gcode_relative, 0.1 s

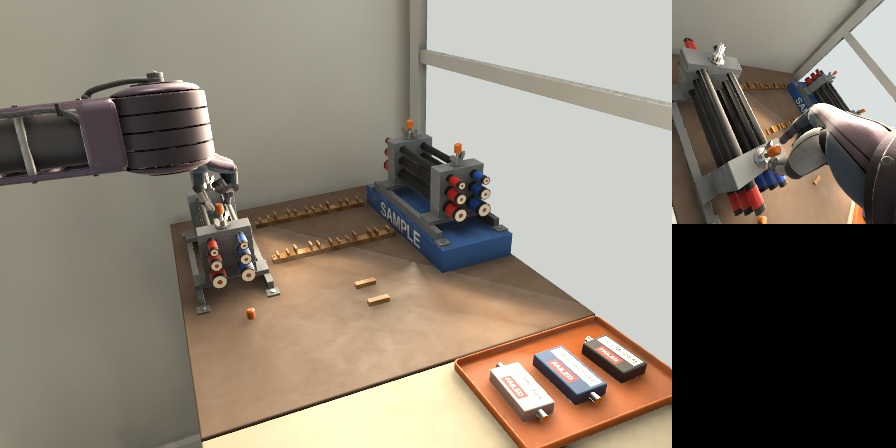R 480 -32 176, 3 1 -100, 97 25 3, 13, tips 12 21 104, 12 57 105, 6 37 62, -9 34 55, -18 33 50. Base. Camera 197 -841 529, 49 75 -44, 82 -57 -7

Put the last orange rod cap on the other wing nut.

G91 G1 X-3.2 Y-16.9 Z3.5 A0.0 B0.0 C-2.2 S14.1
